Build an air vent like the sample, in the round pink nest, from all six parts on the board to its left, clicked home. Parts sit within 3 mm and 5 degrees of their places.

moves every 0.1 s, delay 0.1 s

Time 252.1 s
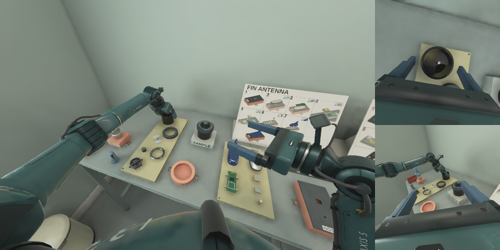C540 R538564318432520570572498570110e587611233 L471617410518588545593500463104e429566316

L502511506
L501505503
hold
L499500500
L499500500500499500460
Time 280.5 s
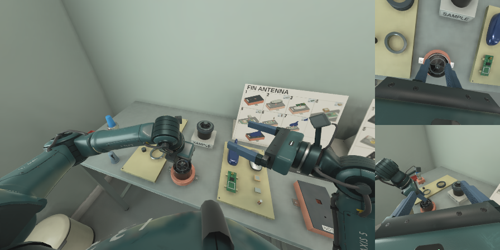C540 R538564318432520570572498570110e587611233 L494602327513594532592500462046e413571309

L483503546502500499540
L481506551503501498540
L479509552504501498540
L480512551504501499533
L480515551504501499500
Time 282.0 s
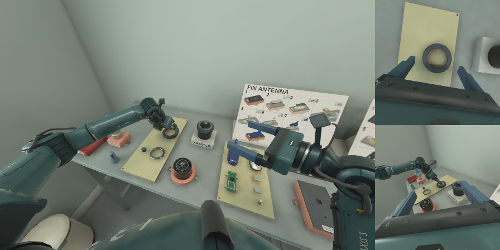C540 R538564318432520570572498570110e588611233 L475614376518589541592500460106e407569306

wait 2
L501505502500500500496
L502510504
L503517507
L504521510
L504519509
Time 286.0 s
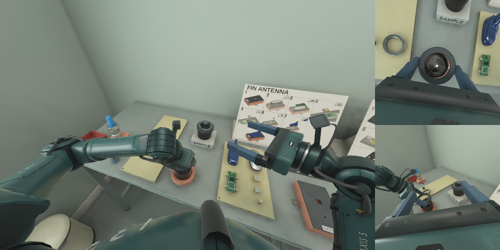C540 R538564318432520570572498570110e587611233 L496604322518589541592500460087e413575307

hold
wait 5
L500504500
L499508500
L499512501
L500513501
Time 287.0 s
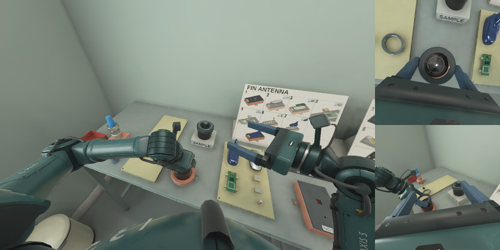C540 R538564318432520570572498570110e587611233 L495606322518589541592500460087e413576306

L500512500
L500509499
L500506500
L500505500
L500506500
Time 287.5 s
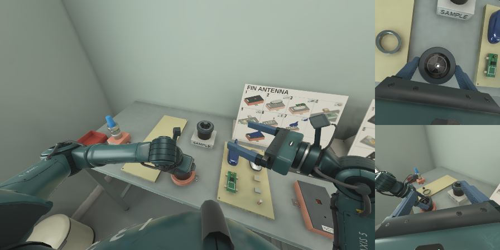C540 R538564318432520570572498570110e587611233 L495611322518589541592500460087e412578304

L500506500
L500503500
hold
hold
L500504500
L500507500
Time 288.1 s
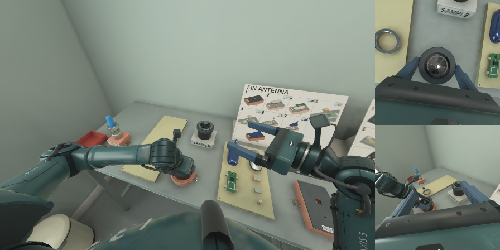C540 R538564318432520570572498570110e587611233 L495613322518589542592500460087e411578304

L500511500
L500513500499500501500
L499514500
L499512500
L499508500
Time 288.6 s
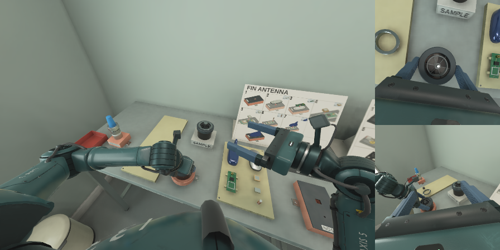C540 R539564318432520570572498570110e587612233 L496614322519588543591500460087e411579304

L499504500
L499499500
L499495500e502494505
L500492500
L500493500
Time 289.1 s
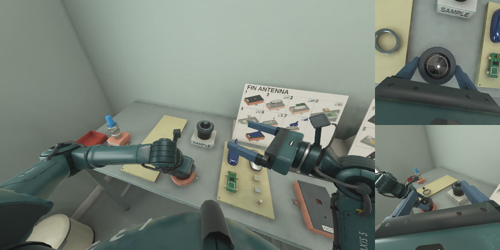C540 R538564318432520570572498570110e587611233 L495612322518589541592500460087e412577305

L500496500
hold
hold
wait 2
L499503500
L499507500
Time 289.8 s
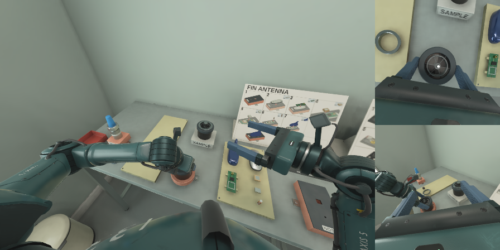C540 R538564318432520570572498570110e588611233 L496612322518589541592500460087e412577305

L499507500
hold
L499501500
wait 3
L500500500500500501511
hold
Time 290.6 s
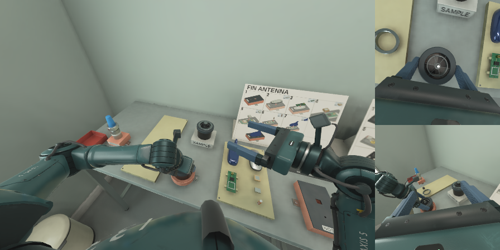C540 R538564318432520570572498570110e587611233 L495614322518589541592500460087e412578304

hold
hold
hold
hold
L500494500
L499487500
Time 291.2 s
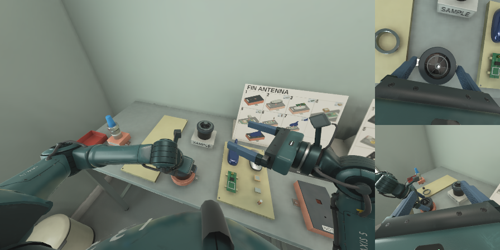C540 R538564318432520570572498570110e588611233 L495613322517589541592501460098e412577305

L498478501
L494473504499500500492
L485479510
L475490517
L465499523499499500500
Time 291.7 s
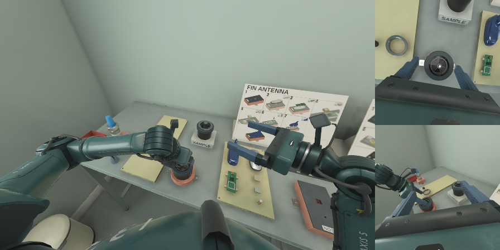C540 R538564318432520570572498570110e587611233 L491603325517590540592500460090e406571305

L459504527498499500500
L456509529498499501500
L458514527
L465519521499499501500
L475521514
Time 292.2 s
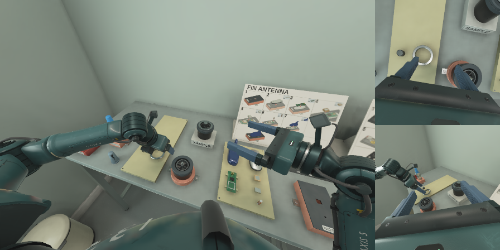C540 R539564318432520570572498570110e588611233 L470608339516591538592500461090e389566293

L485517509499500500500
L491511506
L495506503
L498503501
hold
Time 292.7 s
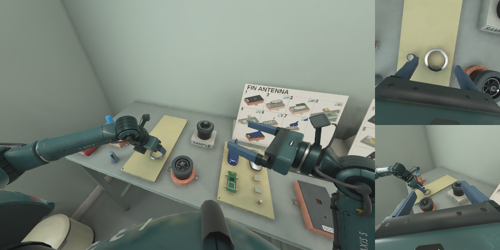C540 R538564318432520570572498570110e588611233 L463614342516592537592500461090e386566290

hold
L500500500
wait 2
L501504501500500500494
L501510503
L502517506
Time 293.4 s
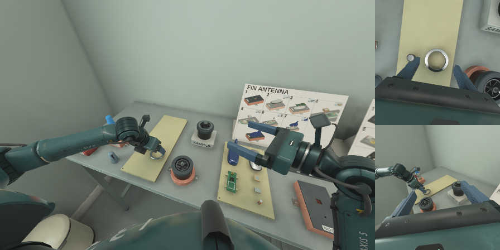C540 R538564318432520570572498570110e588611233 L464616343516592537592500461084e387566290

L503521509
L503518508
L502512505
L501506502
hold
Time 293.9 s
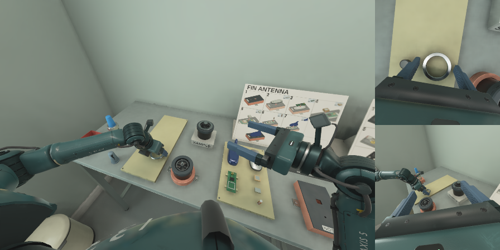C540 R538564318432520570572498570110e587611233 L465624346516592537592500461084e389570291

hold
L500500500500500500474
hold
hold
hold
hold
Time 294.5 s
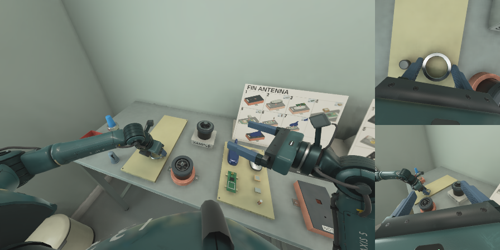C540 R538564318432520570572498570110e588611233 L465624346516592537592500461071e389570291

hold
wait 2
L500494500
L500485500e500492504
L501472499e498487505
L503462498
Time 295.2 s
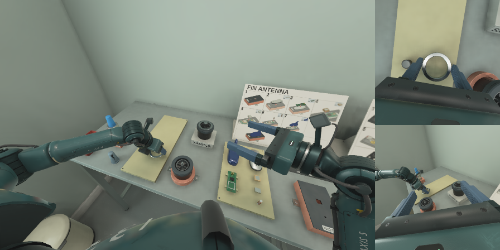C540 R538564318432520570572498570110e588611233 L465618346516592537592500461071e389567292

L509460493
L517466487
L528478479
L537490473
L542498470
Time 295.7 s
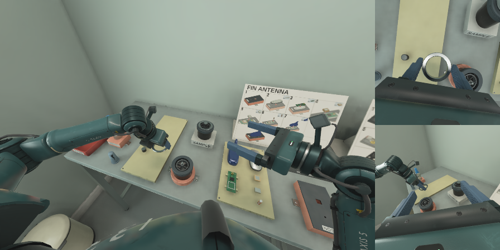C540 R538564318432520570572498570110e588611233 L476603337516592537592500461071e396566299

L543501469
L538502472
L531502476
L521501484
L513501490499500500500
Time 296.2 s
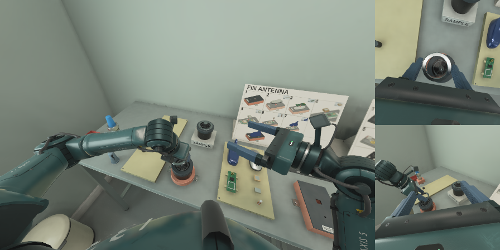C540 R538564318432520570572498570110e587611233 L494604324516591537592500462071e413573308

L506500495
L503500498
hold
hold
L500500500
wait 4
L500504500
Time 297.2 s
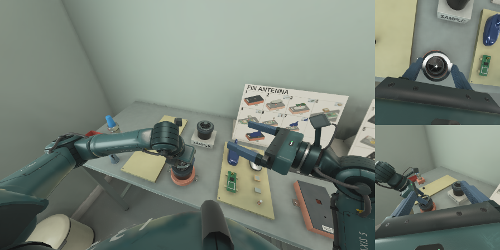C540 R538564318432520570572498570110e587611233 L496604323516592537592500462071e415574308

L500508500
L499510500
L499510500
L500508500
L500507500
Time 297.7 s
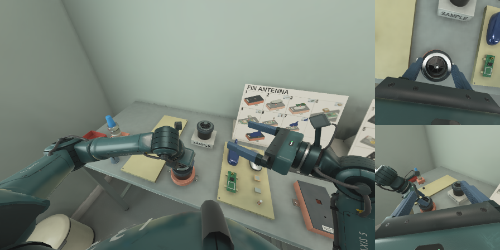C540 R538564318432520570572498570110e587611233 L496608323516592537592500462071e414575307

L500506500
L500505500
hold
hold
L500501500500500500510
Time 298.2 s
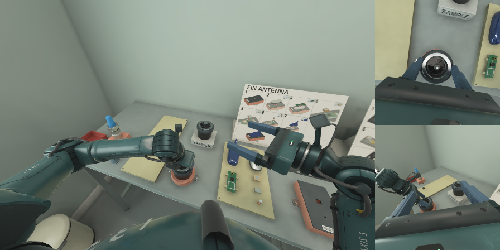C540 R538564318432520570572498570110e587611233 L496610323516592537592500462071e414576306

L500501500500500500507
hold
hold
hold
L500497501
L500494501
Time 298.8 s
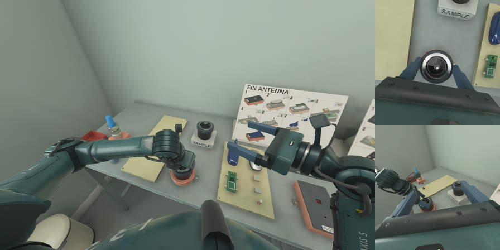C540 R538564318432520570572498570110e587611233 L496610323515592537592500462078e414576307

L501494501
hold
hold
L500500500500500500479
hold
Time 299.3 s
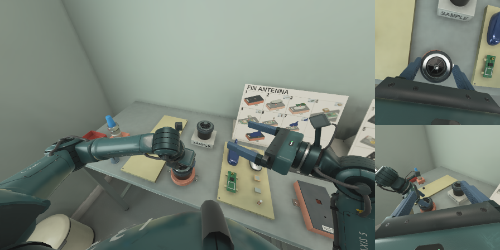C540 R538564318432520570572498570110e587611233 L496608323515592537592500462074e414575307

hold
hold
hold
L500504500e499498501
L500508500
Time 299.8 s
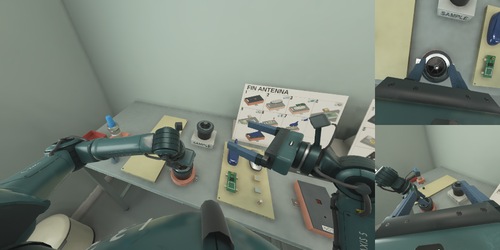C540 R538564318432520570572498570110e587612233 L496609323516592537592500462057e414575307

L499510500
L499514500
L499516500
L499517501
L499518501
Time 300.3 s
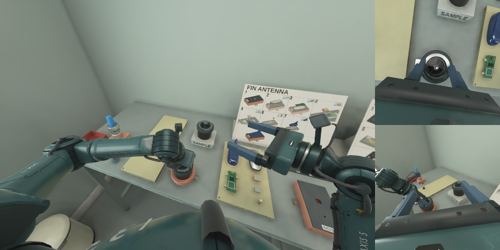C540 R538564318432520570572498570110e588611234 L496609323516591539592500462057e414575308

L499517501
L499509501
L499502501
L499499501
L499498501500500500521
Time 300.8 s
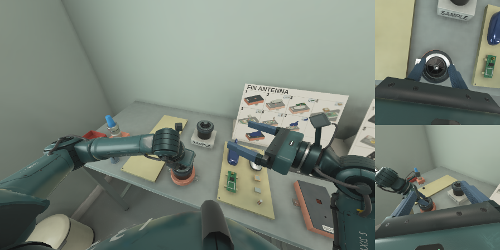C540 R538564318432520570572498570110e587611233 L496608323515592537592500462057e414575307

L500498500500500500500
hold
hold
L500501500
L500503499
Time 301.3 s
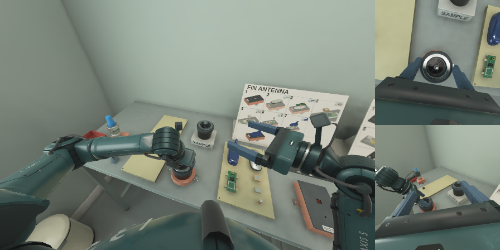C540 R538564318432520570572498570110e588611233 L496608323515592537592500462078e414575307

L499505499
L499504499
L500502500
hold
L500500500500500500480
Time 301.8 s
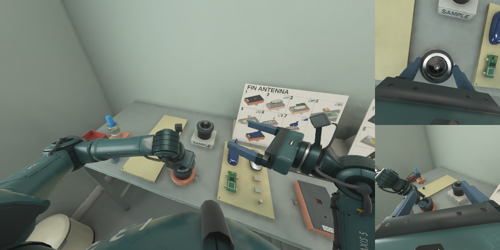C540 R538564318432520570572498570110e588611233 L496610323515592537592500462078e414575307

hold
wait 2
L500500500500500500490
L500499500500500500490
L500497500500500500490
L500495500
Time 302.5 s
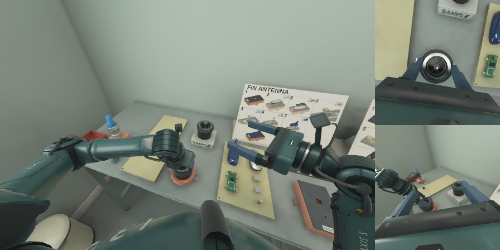C540 R538564318432520570572498570110e588611233 L496609323515592537592500462070e414575307

L500495500
L500497500
L500498500
hold
hold
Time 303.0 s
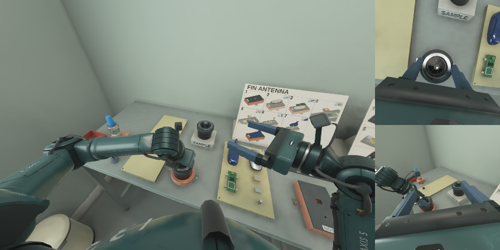C540 R538564318432520570572498570110e588611233 L496608323515592537592500462070e414575307

hold
L500502500
L500505500
L500505500
L500503500
hold
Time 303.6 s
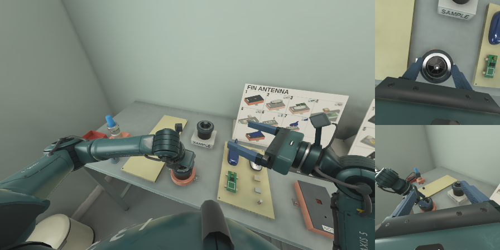C540 R538564318432520570572498570110e588611233 L496610323515592537592500462070e414575307

hold
L500500500500500500510
L500500500500500500507
hold
hold
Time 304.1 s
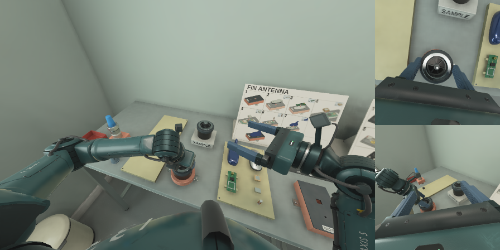C540 R538564318432520570572498570110e588611233 L496610323515592537592500462077e414575307

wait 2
L499494500
L498488501500500500466
L493483504
L485483507500499500500
L472490513500498500500
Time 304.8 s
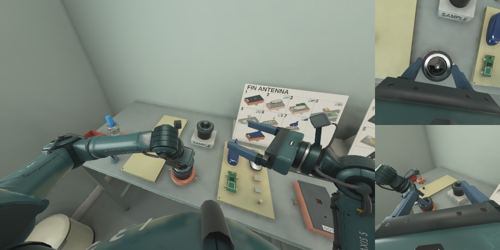C540 R539564318432520570572498570110e588611233 L494604324515592537592500462064e411572307

L462499518500498500500
L456504522500498500500
L454506523500498500500
L454510522500497500500
L454513521500497500500
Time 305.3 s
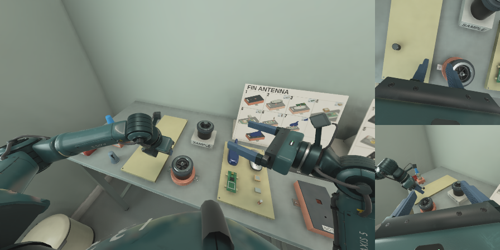C540 R539564318432520570572498570110e588611233 L470605335514592537594500466043e391566295

L454515521500497500500
L455516520
L462514517500498500500
L469511514501498500500e488488486
L480508510
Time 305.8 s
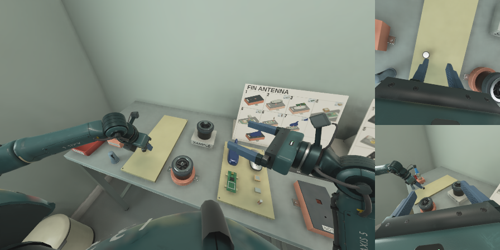C540 R538564318432520570572498570110e588611233 L449613345512592538595500470043e379559283

L488504506500499500500
L494503503
L496501502
hold
hold
